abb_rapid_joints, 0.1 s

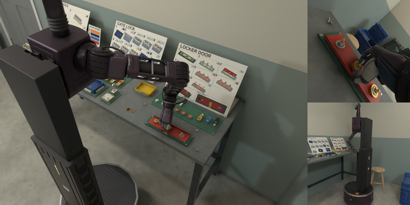R joints 70 41 -130 79 -82 70 17, 328 -302 822, 0 0 -100, -94 -35 0, 15, tips 13 20 91, 14 57 92, 6 36 62, -8 33 55, -18 33 50. Torso joints 807. Base. Camera -409 -734 1803, 59 42 -68, 58 -81 0
MoveAbsJ [70.0,40.8,-130.4,78.9,-82.5,70.1,17.5], vmax, fine, tool0;
g_MoveTo 14.7;
Set_thumb [13.2,19.6,90.6];
Set_index [14.3,57.3,91.8];
Set_middle [5.5,36.5,62.2];
Set_ring [-8.4,33.5,55.1];
Set_little [-17.8,32.8,49.9];
Set_torso [806.7];
Set_base [0.0,0.0,0.0];

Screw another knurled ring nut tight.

MoveAbsJ [65.7,45.4,-122.7,70.8,-66.8,68.9,26.5], vmax, fine, tool0;
g_MoveTo 0.0;
Set_thumb [14.7,28.7,87.7];
Set_index [15.9,48.1,87.8];
Set_middle [5.5,36.5,59.2];
Set_ring [-8.4,33.5,52.6];
Set_little [-17.8,32.8,48.4];
